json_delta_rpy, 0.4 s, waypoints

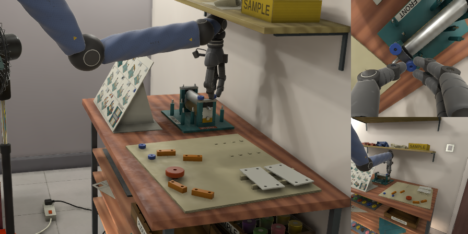R 863 -609 904, 5 1 -100, 99 13 5, 13, tips 0 -18 175, 15 17 177, -15 18 177. Base. Camera -1007 -1558 1464, 82 49 -30, 52 -85 4

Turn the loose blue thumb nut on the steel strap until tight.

{"arm": {"position": {"x": 1.8, "y": 2.4, "z": 0.1}, "rotation": {"roll": -0.4, "pitch": -0.5, "yaw": -49.4}, "grip": 0.00, "thumb": {"thumb_x": 0.0, "thumb_y": 15.4, "thumb_z": -6.5}, "index": {"index_x": 0.0, "index_y": -11.6, "index_z": -4.0}, "middle": {"middle_x": 0.0, "middle_y": -11.6, "middle_z": -4.0}}, "base": {"forward": 0.1, "left": 0.0, "turn_left": 0.0}}
